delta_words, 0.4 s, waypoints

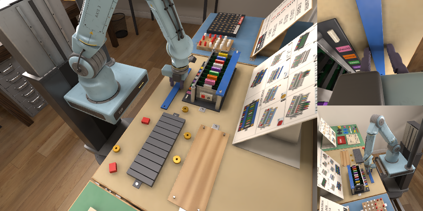R 34 552 576, 0 100 0, -88 0 47, 35. Base. Camera 567, -9 76 65, 99 11 0

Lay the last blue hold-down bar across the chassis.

R close 35 B500500500
